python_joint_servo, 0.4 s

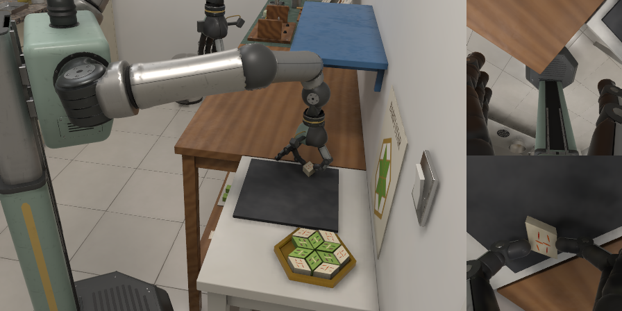R joints 102 19 -120 65 -70 19 18, 662 -193 32, 2 -1 -100, -48 88 -2, 26, tips 0 -24 129, 23 97 134, 0 20 130, -23 96 135. L joints 141 23 -117 108 -72 42 -100, 473 109 272, 0 0 -100, 0 -100 0, 126, tips 0 76 145, 23 -74 147, 0 -74 147, -23 -74 147. Torso joints 687. Base. Camera 34 -1141 741, 32 79 -52, 93 -37 2
right.servo_j([1.776, 0.324, -2.091, 1.127, -1.230, 0.340, 0.315])
right.gripper.move(0.026)
right.move_thumb(0.000, -0.024, 0.129)
right.move_index(0.023, 0.097, 0.134)
right.move_middle(0.000, 0.020, 0.130)
right.move_ring(-0.023, 0.096, 0.135)
left.servo_j([2.458, 0.407, -2.044, 1.882, -1.253, 0.737, -1.743])
left.gripper.move(0.126)
left.move_thumb(0.000, 0.076, 0.145)
left.move_index(0.023, -0.074, 0.147)
left.move_middle(0.000, -0.074, 0.147)
left.move_ring(-0.023, -0.074, 0.147)
torso.move(0.687)
base.move(0.000, 0.000, 0.000)

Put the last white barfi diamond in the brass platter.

right.servo_j([1.848, 0.497, -2.059, 1.342, -1.273, 0.288, 0.347])
right.gripper.move(0.011)
right.move_thumb(0.000, -0.021, 0.128)
right.move_index(0.023, 0.094, 0.136)
right.move_middle(0.000, 0.016, 0.129)
right.move_ring(-0.023, 0.091, 0.138)
left.servo_j([2.458, 0.406, -2.043, 1.883, -1.253, 0.737, -1.741])
